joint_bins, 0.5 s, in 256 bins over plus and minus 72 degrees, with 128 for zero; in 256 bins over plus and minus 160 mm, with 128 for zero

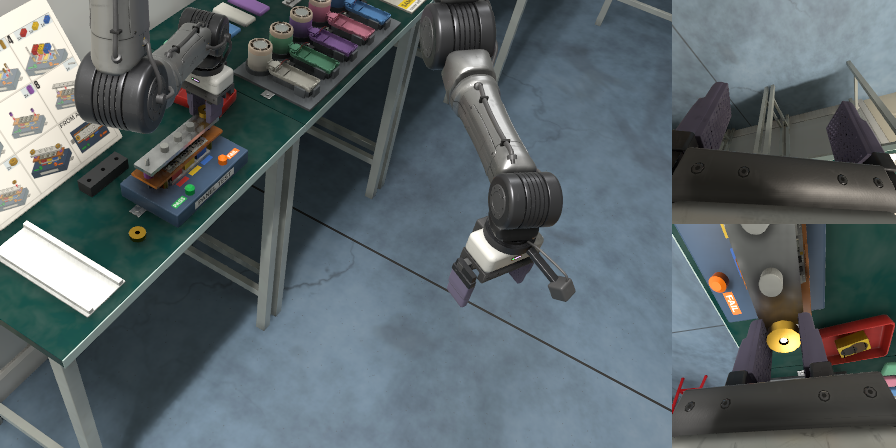R joints 19 12 -141 99 3 -77 -162, -96 -89 111, 0 0 -100, -86 -51 0, 28. L joints 21 -2 -19 71 5 -92 19, 513 105 212, 0 0 -100, 0 -100 0, 94. Torso joints 687. Base. Camera 906 -474 1022, -53 39 -75, 48 87 12

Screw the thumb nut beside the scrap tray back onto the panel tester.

107 146 162 128 113 129 195 43 128 128 128 128 128 128 128 255 128 128 128 128
